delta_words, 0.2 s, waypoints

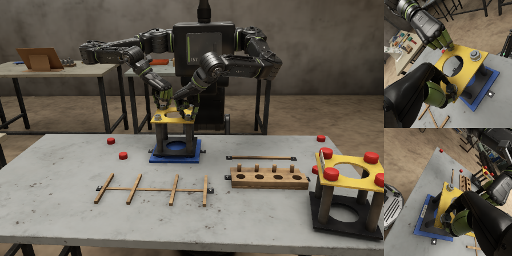R -126 380 1137, 0 100 0, 96 0 -29, 9, tips 10 30 124, 15 62 125, 7 45 63, -10 42 56, -22 42 51. L -25 380 1012, 0 100 0, 88 0 -48, 9, tips 20 -31 124, 15 -64 125, 6 -45 63, -10 -42 56, -22 -42 51. Base. Camera 1359, -1 39 92, 100 3 0

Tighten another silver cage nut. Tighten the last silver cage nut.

R right 0 cw 9 close 9t513531488i506474489m500500500r500500500l500500500 L left 1 away 1 cw 9 close 9t494473489i505529487m500500500r500499499l500500500 B500500500
